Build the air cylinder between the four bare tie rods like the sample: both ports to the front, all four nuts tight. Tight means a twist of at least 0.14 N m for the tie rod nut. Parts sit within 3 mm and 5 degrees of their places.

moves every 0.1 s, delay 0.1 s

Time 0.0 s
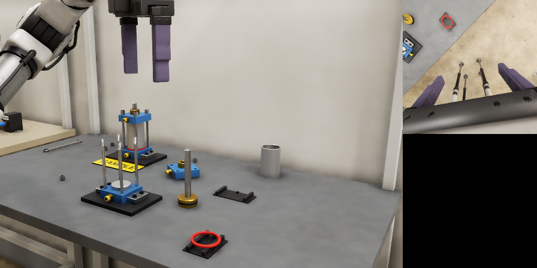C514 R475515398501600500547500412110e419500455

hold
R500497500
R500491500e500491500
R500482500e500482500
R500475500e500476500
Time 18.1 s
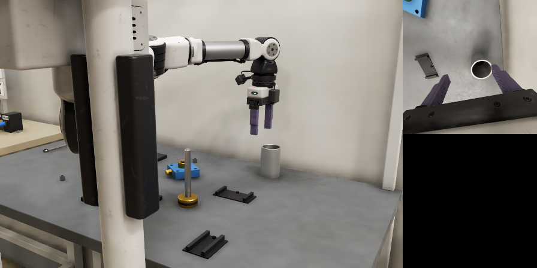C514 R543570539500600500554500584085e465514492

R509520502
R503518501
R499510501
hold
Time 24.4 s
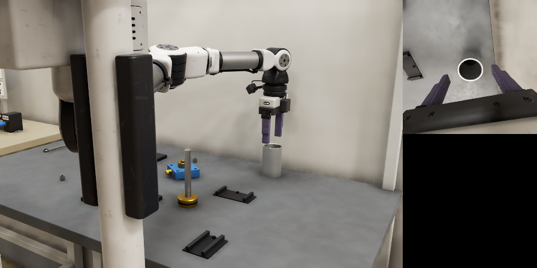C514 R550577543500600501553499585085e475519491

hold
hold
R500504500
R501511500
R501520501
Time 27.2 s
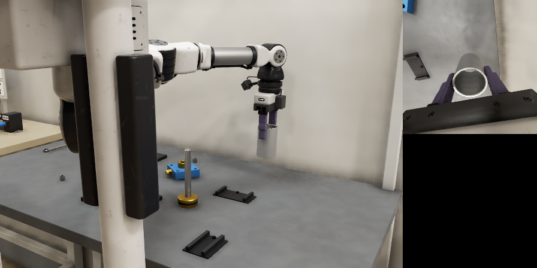C514 R544572540500600502553498585057e469516492

R444472474
R442476472
R442476471
R442476471
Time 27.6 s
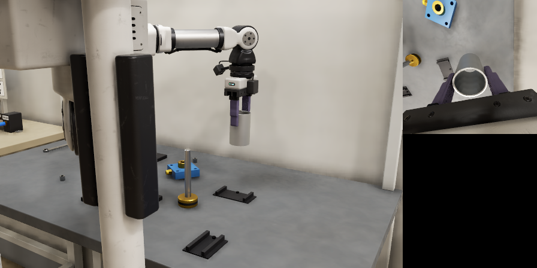C514 R521561530500600502553498585057e443507490

R442476472
R442476472
R442476472
R442476472
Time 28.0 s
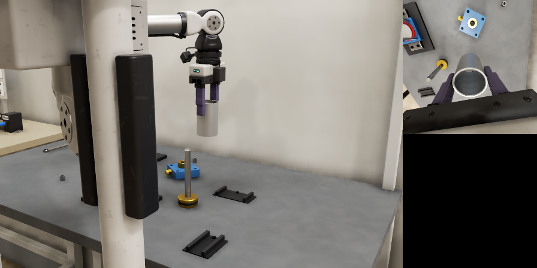C514 R498552518500600502553498585057e419500480

R443476472
R442476472
R442476471
R442476471
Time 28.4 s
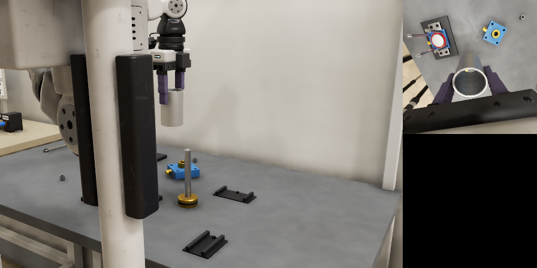C514 R475542507500600502553499585057e399497464

R444478473
R450485476
R459496480
R470512486e481512473
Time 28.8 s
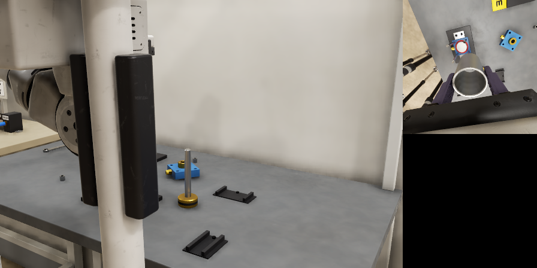C514 R454535497499600502553499585057e384498446

R481522492
R491523496
R497517499
R500509500
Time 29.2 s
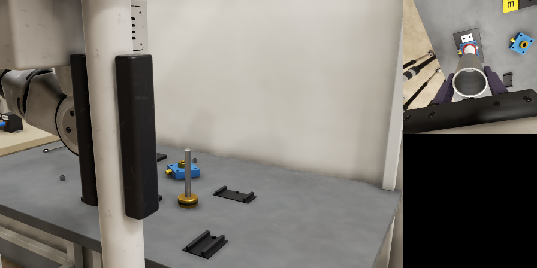C514 R447543494499600501553499585057e378503438

R500503500
hold
hold
R499505501
R498513501500500499500
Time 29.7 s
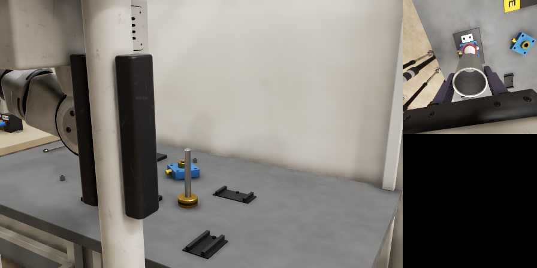C514 R447544494499600501553499585057e377504438

R498525501
R499534501
R500543500
R500548500
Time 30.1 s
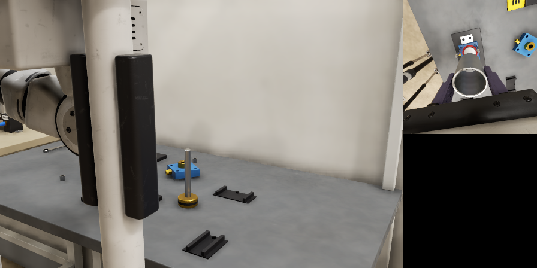C514 R446554494500600501553499585057e376509438

R500547500
R500542500
R500530499
R500519499
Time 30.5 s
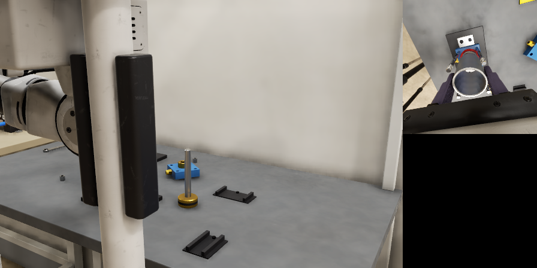C514 R446572494500600501553499585057e374519438

R500511500
R500508500
R500506500
R500505500
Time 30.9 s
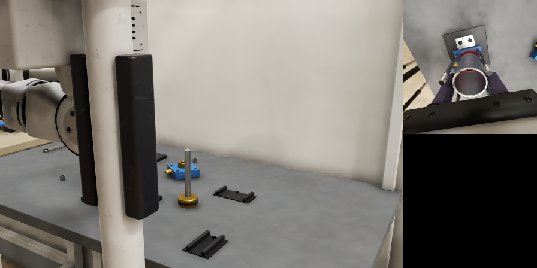C514 R446579494500600501553499585057e374522438

hold
hold
R500500500
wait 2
R500500500500500500519
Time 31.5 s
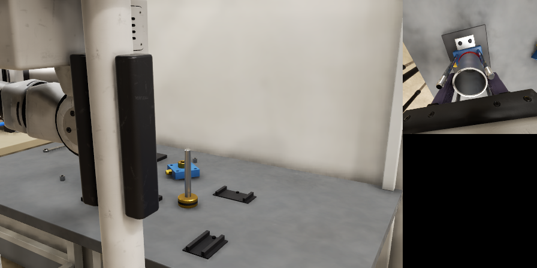C514 R446580494500600501553499585057e374522438

hold
hold
hold
hold
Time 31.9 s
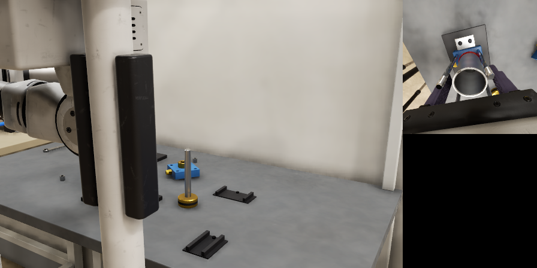C514 R446580494500600501553499585076e374522438

hold
R500497500
R500492500
R500481500
R500468500
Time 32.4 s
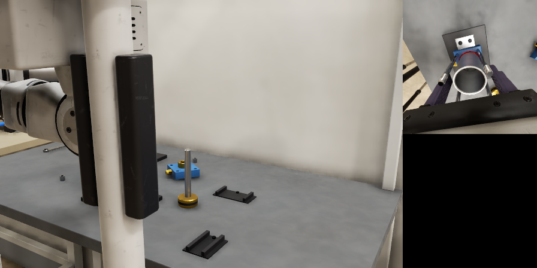C514 R446578494500600501553499585076e374522438

R501457500
R501454499
R507460499500500500474
R516472498
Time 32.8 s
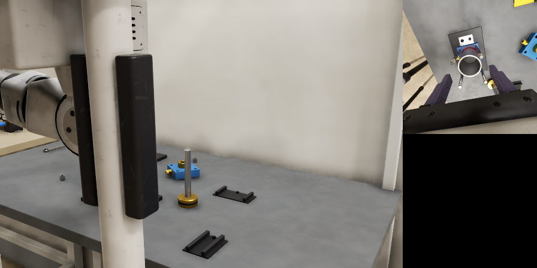C514 R446561494500600501553499585076e375514438

R530485496
R544495495
R554501493
R560503492
